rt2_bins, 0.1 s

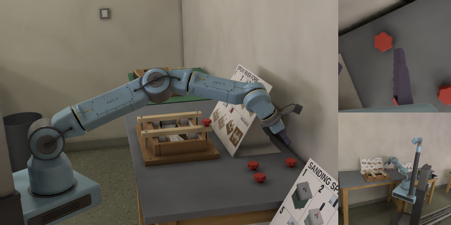R 672 -519 119, 45 -36 -82, -70 -71 -8, 72. Base. Camera -559 -1313 693, 63 71 -31, 74 -67 -5

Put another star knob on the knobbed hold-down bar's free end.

0 130 123 126 124 129 134 1 128 128 128
